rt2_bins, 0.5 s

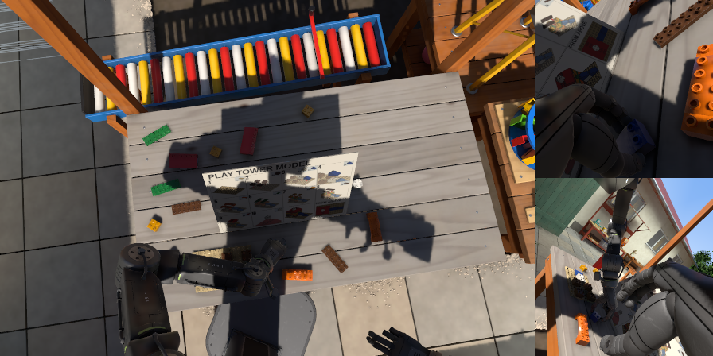R 244 -225 992, 4 49 -87, 7 87 49, 42, tips 13 12 104, 20 67 105, 5 67 105, -9 34 55, -18 33 50. L 347 85 780, 0 0 -100, -94 34 0, 31, tips 13 -17 104, 20 -60 105, 5 -61 105, -8 -34 55, -18 -33 50. Base. Camera 370 140 1933, 17 5 -98, 37 -93 1

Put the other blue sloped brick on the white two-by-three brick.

0 128 128 128 128 128 128 120 128 128 128 128 128 128 128 128 128 128 128 128 128 128 128 127 129 133 128 128 130 215 129 118 125 128 133 127 128 132 127 128 128 127 128 128 127 128 128 128
